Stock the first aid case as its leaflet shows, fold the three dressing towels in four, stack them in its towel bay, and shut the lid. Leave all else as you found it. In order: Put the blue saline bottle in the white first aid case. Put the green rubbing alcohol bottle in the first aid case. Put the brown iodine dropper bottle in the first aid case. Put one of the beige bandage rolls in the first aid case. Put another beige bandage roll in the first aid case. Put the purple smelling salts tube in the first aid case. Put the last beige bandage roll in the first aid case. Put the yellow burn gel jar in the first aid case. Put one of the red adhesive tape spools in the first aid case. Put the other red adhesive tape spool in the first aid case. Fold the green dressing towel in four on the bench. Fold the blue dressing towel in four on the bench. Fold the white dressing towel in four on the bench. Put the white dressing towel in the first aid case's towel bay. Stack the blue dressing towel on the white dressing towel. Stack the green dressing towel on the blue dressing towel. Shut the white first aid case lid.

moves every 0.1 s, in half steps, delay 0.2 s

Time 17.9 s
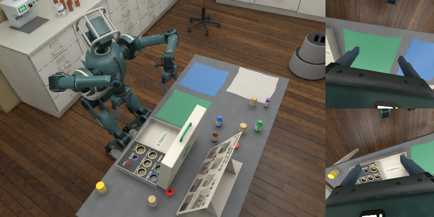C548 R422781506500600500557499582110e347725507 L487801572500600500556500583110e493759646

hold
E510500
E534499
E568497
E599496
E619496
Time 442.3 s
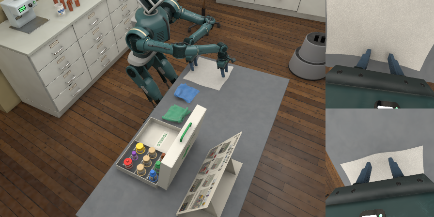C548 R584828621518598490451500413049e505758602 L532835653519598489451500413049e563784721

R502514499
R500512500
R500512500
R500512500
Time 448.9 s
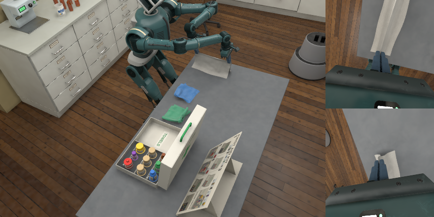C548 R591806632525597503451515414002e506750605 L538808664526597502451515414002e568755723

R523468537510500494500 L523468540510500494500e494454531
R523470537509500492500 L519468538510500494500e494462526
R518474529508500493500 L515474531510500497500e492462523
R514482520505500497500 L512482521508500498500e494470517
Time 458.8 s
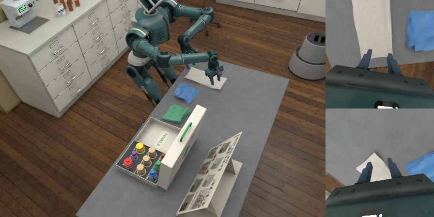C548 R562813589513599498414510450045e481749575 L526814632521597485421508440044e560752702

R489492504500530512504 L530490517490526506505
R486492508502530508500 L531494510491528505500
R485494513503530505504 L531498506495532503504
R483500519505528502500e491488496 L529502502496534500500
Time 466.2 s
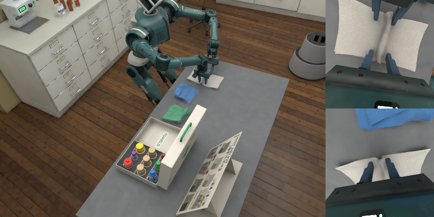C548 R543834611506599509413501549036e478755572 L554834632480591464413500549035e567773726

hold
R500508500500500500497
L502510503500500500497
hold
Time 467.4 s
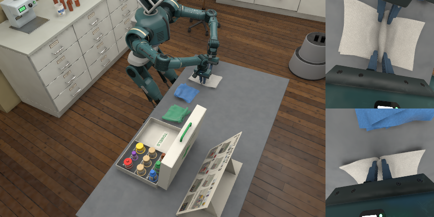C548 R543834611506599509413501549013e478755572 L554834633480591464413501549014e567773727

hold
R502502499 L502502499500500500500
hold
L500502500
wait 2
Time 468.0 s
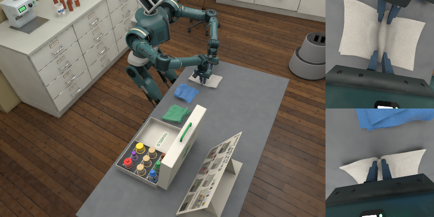C548 R543834611505599509413500549013e478755572 L554834632480591464413501549013e567773727

R500502500500500500487 L500504500500500500487
R500504500
R500502500 L500502500
R500502500 L500502500
hold
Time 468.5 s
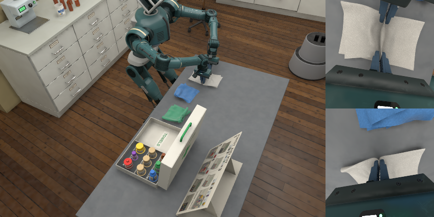C548 R543834611506599509413500549004e478755572 L554834632480591463413501549004e567773727

R500500500
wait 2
R500496500 L500496500
R500492500 L500492500
R499486498 L500486500
R499482498 L501482502
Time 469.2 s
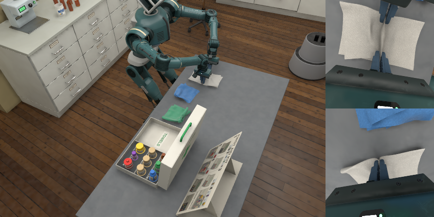C548 R543834611505599509413500549004e478754572 L554834632480591464413501549004e567773727

R499478498 L501480502503500501500
R499478498 L500480500
R497478499 L500478500
R498478501 L500478500
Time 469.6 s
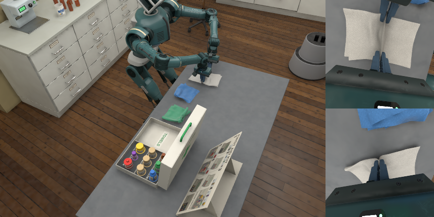C548 R543830611505599509413500549004e477753572 L554830633480591464413500549004e568771727

R500478500 L502478499
R499480498 L500480500
R499484498 L500486500
R500490500 L501490502
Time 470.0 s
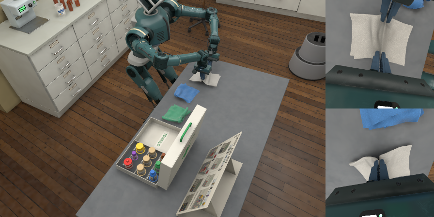C548 R543825611505599509413500549004e475750571 L554825632480591464413500549004e568769727

R500496500
R500498500
hold
hold
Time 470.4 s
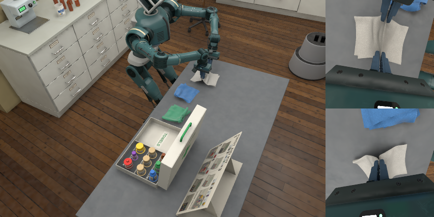C548 R543823611505599509413500549004e475749571 L554823633480591464413500549004e568768727

R500492500 L500492500
R500482500 L500482500
R499472498 L500472500
R499468498 L500466500
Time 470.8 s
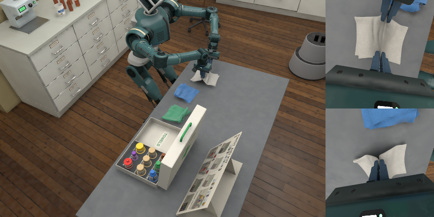C548 R543821611505599509413500549004e475749571 L554822632480591465413500549004e568768727

R500464500 L501462502
R500460500 L499460503
R500458500 L501458502
R499460498 L500460500
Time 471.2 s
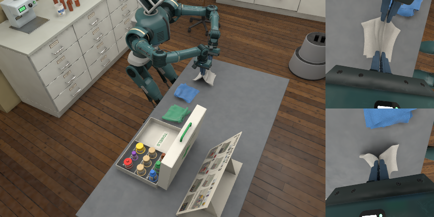C548 R543814611505599509413500549004e474746571 L554814633480591464413500549004e568764727

R499462498 L500462500502500499500
R499460498 L500460500
R500458500 L500458500
R500460500500498500500 L500460500
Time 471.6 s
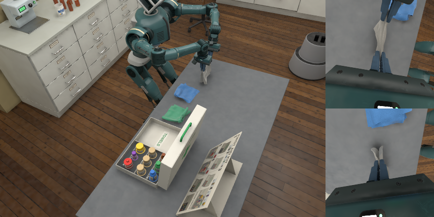C548 R543804611505599509413500550004e473741571 L554804632480592465413500549004e568759727

R500460500 L501462502
R500460500 L501460502
R500462500 L498462501
R500464500e498482505 L500464500
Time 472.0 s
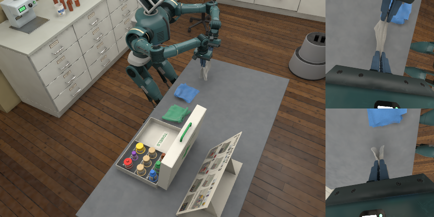C548 R543796611506599509413500549004e472738572 L554796632480591465413500549004e568756726

R499472498e496482505 L500470500
R500480500 L501478502
R500488500
L500498500
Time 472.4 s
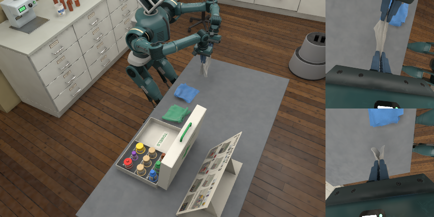C548 R543788611505599509413500549004e471734573 L554788632480592465413500549004e568752726

L500500500
hold
hold
hold
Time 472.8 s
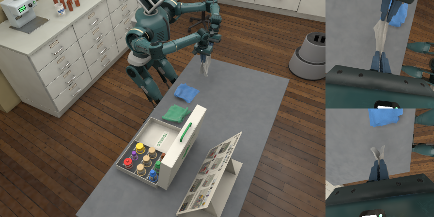C548 R543787611505599509413500549004e471734573 L554788632480592465413500549004e568751725

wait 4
B500498500
B499495500
B499491500
R499500498 B499488500
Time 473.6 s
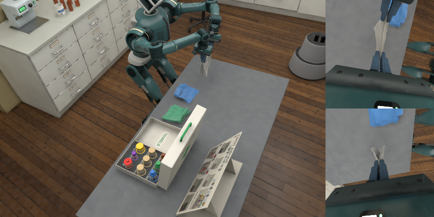C548 R543788611505599509413500549004e471734573 L554788632480591465413500549004e568751725

B499486500
B498483500
B498480500
B498477500
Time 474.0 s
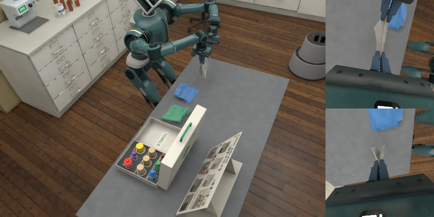C548 R539788606505599509413500549004e467734567 L551788627480591465413500549004e564752720

B498475499
B498473499
B497471500
B497469500
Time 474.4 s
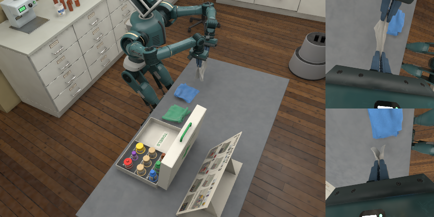C548 R533788597505599509413500549004e461734558 L545788619480591465413500549004e558752710

B497467500
B497466500
B496465500
B496463500
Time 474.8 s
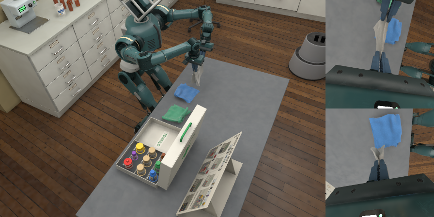C548 R525788586505599509413500549004e453734546 L536788607480592465413500549004e549751698

B497462499
B497462499
B496461500
B496461500
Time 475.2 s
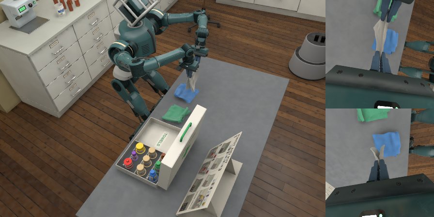C548 R515788572505599509413500549004e443734532 L527788593480592465413500549004e540751684

B496462500
B497462500
B497463500
B497463499
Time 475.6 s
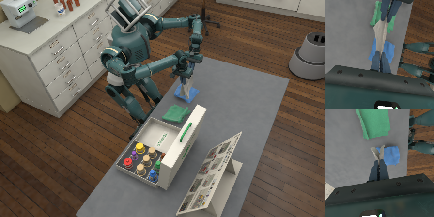C548 R505788558505599509413500549004e433734518 L517788579480592465413500549004e530751670

B496464499
B496466500
B497468500
B497469500
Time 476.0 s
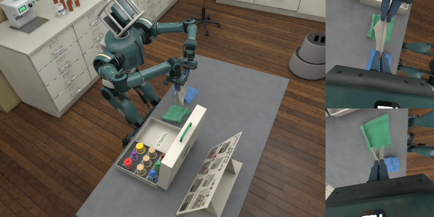C548 R497788546505599509413500549004e426734508 L509788567480592465413500550004e523751660

B497471500
B498473500
B498475500
B498478500
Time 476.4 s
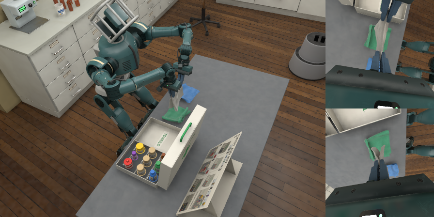C548 R488788533505599509413500549004e416734494 L500788554480592465413500550004e513751646

B498481499
B498483499
B499486500
B499489500
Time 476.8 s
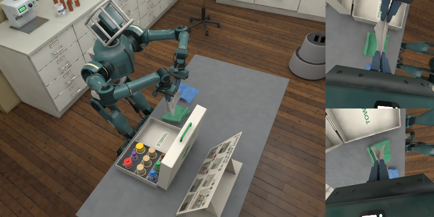C548 R483788525505599509413500549004e411734487 L494788546480592465413500550004e508751639

B499492500
B499495500
hold
hold
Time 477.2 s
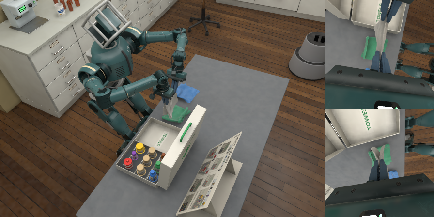C548 R480788522505599509413500549004e409734484 L492788543480592465413500550004e506751636

hold
R500500500 L500500500
hold
hold
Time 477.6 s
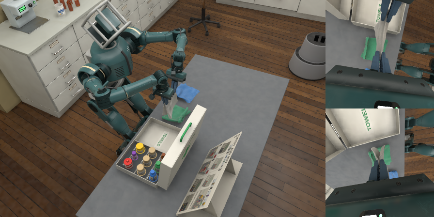C548 R480788522505599509413500549004e409734484 L492788543480592465413500550004e506751636

hold
hold
R500500484499500498500 L501500486499500498500
R502500467498500497500 L501498469498500497500
R502500451497500495500 L502498451496500493500
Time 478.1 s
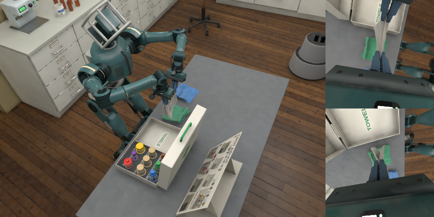C548 R480788522505599509413500550004e409734484 L491788543480592465413500550004e506751636

R502498439495500491500 L504498438495500491500
R502498430495500491500 L503498432495500491500
R501498426495500491500 L502496427494500490500
R503498425494500490500 L504496426492500491500
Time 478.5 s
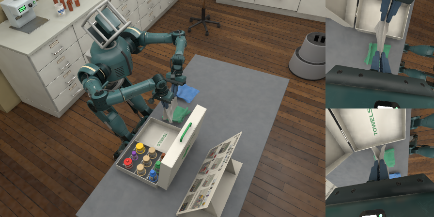C548 R480787512510599507413505549004e404735481 L492788533484591463413505550004e504751627

R504498426492502491500 L505498428492500491500
R502500427493502492500 L503500429494500490500
R501502428495500491500 L503500429494498490500
R497506435494500490500 L501502437494498490500
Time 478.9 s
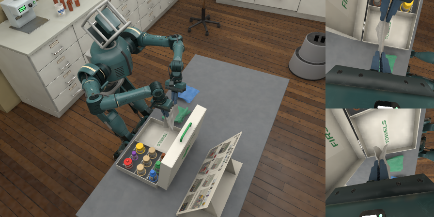C548 R481787494517598502414514549004e397738477 L493787515490591459414513549004e497749610

R496508445493500492500 L499506445494500490500
R495508447493500492500 L498508448494500490500
R496510449495500491500 L497510451495500491500
R495516455495502491500 L499516457495500491500
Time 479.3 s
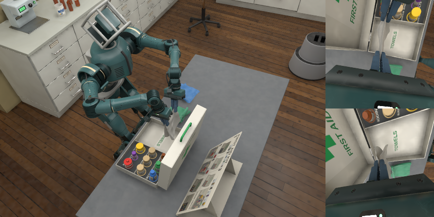C548 R481788481523597499415520548004e393740476 L492788503496590456415520549004e491749601

R496524465495502491500 L501524465495500491500
R499528478 L501528478494500494500
R500528488496500498500e495502499 L502528492
R501528497496500498500 L503528498498498497500
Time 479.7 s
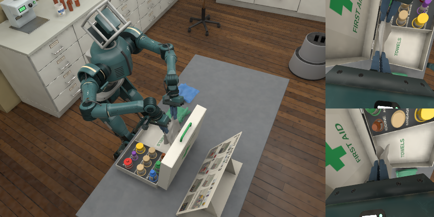C548 R480792471530595496417528548004e388744473 L492792492502588452417528548004e484752593

R500526500498500497500 L504526500
R499522498 L503522501498500497500
R500516500 L501516502
R500508500 L501508502
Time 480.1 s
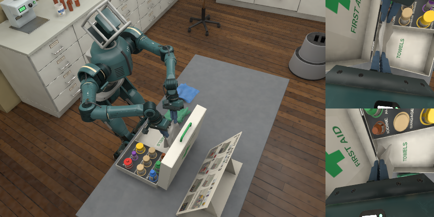C548 R481798470532595494417530547004e387745473 L492798491504587451417530547004e485755593

hold
L503500501
hold
L501500502
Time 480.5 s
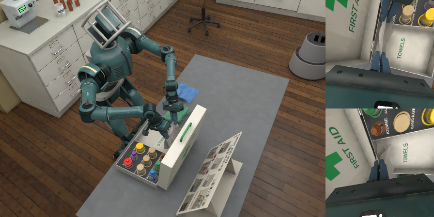C548 R481800470532595494417530547004e387746473 L492800491504587450417531547004e485755594

hold
hold
hold
hold
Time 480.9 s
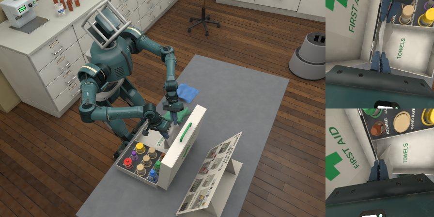C548 R481800470532595494417530547004e387746473 L492800491504587450417531547004e485755594

hold
hold
hold
hold
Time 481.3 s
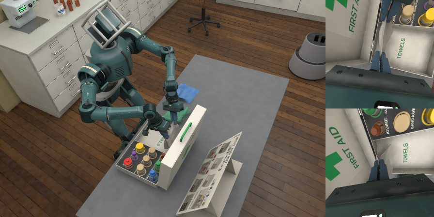C548 R481800470532595494417530547004e387746473 L492800491504587450417531547004e485755594

hold
hold
hold
hold
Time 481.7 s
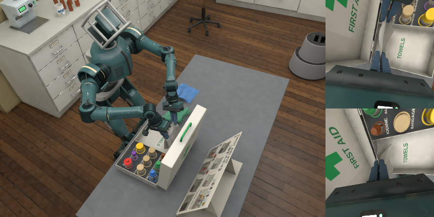C548 R481800470532595494417530547004e387746473 L492800491504587450417531547004e485755594

R498504501499500498500 L499504503
R497510502 L498510504499500498500
R493516504497500499500 L496516505
R488518507497500499500 L491520508499500498500
R483520510499502498500 L484520512498500497500
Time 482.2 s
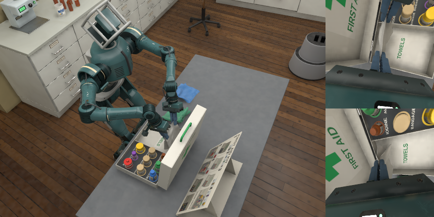C548 R480802471532594494417531547004e386747473 L491802492504587450417531547004e486756594

R476520511498502497500 L478520515
R469518515 L473518518
R469518518 L471518519
R469518518 L471518519501500497500
